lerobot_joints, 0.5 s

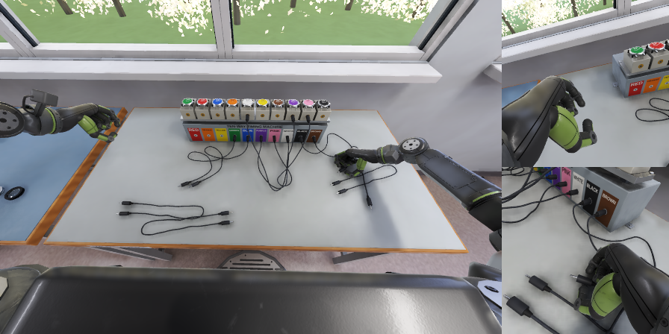R joints 39 64 -52 75 116 -56 -35, 466 -350 -4, -24 36 -90, 85 52 -2, 12, tips 17 27 106, 18 66 107, 6 43 74, -10 40 66, -22 39 60. L joints 58 94 -60 106 95 -39 29, 466 418 191, 15 -40 -90, -98 -18 -9, 12, tips 17 -27 106, 17 -66 108, 6 -43 74, -10 -40 66, -22 -39 59. Torso joints 450. Base. Head 1 56. Camera 92 2 557, 56 1 -83, 2 -100 0
{"right_j1.pos": 39.3, "right_j2.pos": 63.8, "right_j3.pos": -52.5, "right_j4.pos": 74.7, "right_j5.pos": 115.6, "right_j6.pos": -56.4, "right_j7.pos": -35.3, "right_grip.pos": 13, "right_thumb_x.pos": 16.9, "right_thumb_y.pos": 27.3, "right_thumb_z.pos": 105.7, "right_index_x.pos": 17.5, "right_index_y.pos": 65.8, "right_index_z.pos": 106.9, "right_middle_x.pos": 6.3, "right_middle_y.pos": 43.3, "right_middle_z.pos": 74.1, "right_ring_x.pos": -9.8, "right_ring_y.pos": 40.3, "right_ring_z.pos": 65.9, "right_little_x.pos": -21.6, "right_little_y.pos": 38.8, "right_little_z.pos": 59.6, "left_j1.pos": 57.6, "left_j2.pos": 93.9, "left_j3.pos": -60.3, "left_j4.pos": 106.4, "left_j5.pos": 95.4, "left_j6.pos": -39.0, "left_j7.pos": 28.8, "left_grip.pos": 13, "left_thumb_x.pos": 16.9, "left_thumb_y.pos": -27.3, "left_thumb_z.pos": 106.4, "left_index_x.pos": 17.3, "left_index_y.pos": -66.5, "left_index_z.pos": 108.0, "left_middle_x.pos": 6.4, "left_middle_y.pos": -43.1, "left_middle_z.pos": 73.8, "left_ring_x.pos": -9.7, "left_ring_y.pos": -40.3, "left_ring_z.pos": 65.7, "left_little_x.pos": -21.5, "left_little_y.pos": -39.0, "left_little_z.pos": 59.3, "t1.pos": 449.7, "forward.pos": 0.0, "left.pos": 0.0, "turn_left.pos": 0.0, "pan.pos": 1.2, "tilt.pos": 55.6}

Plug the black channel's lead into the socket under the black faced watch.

{"right_j1.pos": 39.1, "right_j2.pos": 63.8, "right_j3.pos": -52.5, "right_j4.pos": 74.6, "right_j5.pos": 115.4, "right_j6.pos": -56.4, "right_j7.pos": -35.3, "right_grip.pos": 6, "right_thumb_x.pos": 17.8, "right_thumb_y.pos": 32.2, "right_thumb_z.pos": 106.8, "right_index_x.pos": 18.3, "right_index_y.pos": 61.4, "right_index_z.pos": 107.5, "right_middle_x.pos": 6.3, "right_middle_y.pos": 43.4, "right_middle_z.pos": 74.3, "right_ring_x.pos": -9.8, "right_ring_y.pos": 40.3, "right_ring_z.pos": 66.0, "right_little_x.pos": -21.5, "right_little_y.pos": 38.8, "right_little_z.pos": 59.6, "left_j1.pos": 57.6, "left_j2.pos": 93.8, "left_j3.pos": -60.3, "left_j4.pos": 106.3, "left_j5.pos": 95.4, "left_j6.pos": -39.1, "left_j7.pos": 28.9, "left_grip.pos": 13, "left_thumb_x.pos": 16.2, "left_thumb_y.pos": -27.5, "left_thumb_z.pos": 106.4, "left_index_x.pos": 17.2, "left_index_y.pos": -65.9, "left_index_z.pos": 108.0, "left_middle_x.pos": 6.3, "left_middle_y.pos": -43.4, "left_middle_z.pos": 73.3, "left_ring_x.pos": -9.8, "left_ring_y.pos": -40.2, "left_ring_z.pos": 65.8, "left_little_x.pos": -21.3, "left_little_y.pos": -39.0, "left_little_z.pos": 59.3, "t1.pos": 449.6, "forward.pos": 0.1, "left.pos": 0.0, "turn_left.pos": 0.0, "pan.pos": 1.2, "tilt.pos": 55.5}
